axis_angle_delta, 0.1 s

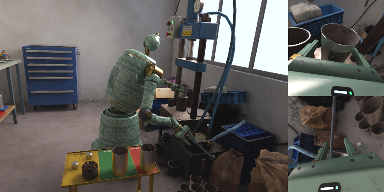R 446 -442 414, 53 -62 -58, -82 -19 -54, 50. L 694 103 665, 78 -57 -27, -59 -81 0, 108. Base. Camera -426 -1518 1141, 38 88 -28, 92 -38 5

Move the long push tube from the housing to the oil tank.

right position: -1.6 5.5 -0.1; rotation: -0.53 -0.08 0.85 10.7
left position: 0.7 -0.5 -0.2; rotation: 0.34 0.90 0.29 0.1; gripper: 6.8
base: 0.0 0.0 0.0
